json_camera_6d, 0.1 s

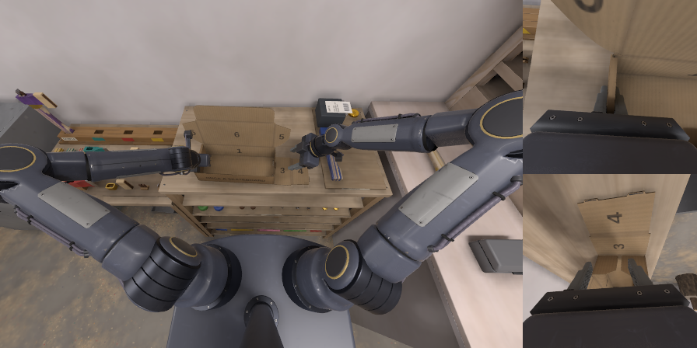R 121 -58 740, -47 21 86, -16 93 -32, 66. L -246 -59 812, 2 -6 100, 100 6 -2, 9. Base. Head 1 60. Camera 694, 0 -50 -86
{"right": {"position": [0.121, -0.058, 0.740], "rotation": [0.867, 0.288, 0.406, -0.161, 0.934, -0.318], "gripper": 0.066}, "left": {"position": [-0.246, -0.059, 0.812], "rotation": [0.054, -0.997, -0.060, 0.998, 0.055, -0.021], "gripper": 0.009}, "base": [0.000, 0.000, 0.000], "head": [0.016, 1.043]}

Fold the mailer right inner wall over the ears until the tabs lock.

{"right": {"position": [0.127, -0.059, 0.739], "rotation": [0.863, 0.291, 0.412, -0.154, 0.930, -0.333], "gripper": 0.066}, "left": {"position": [-0.247, -0.056, 0.817], "rotation": [0.044, -0.995, -0.087, 0.999, 0.045, -0.016], "gripper": 0.000}, "base": [0.000, 0.000, 0.000], "head": [0.016, 1.043]}
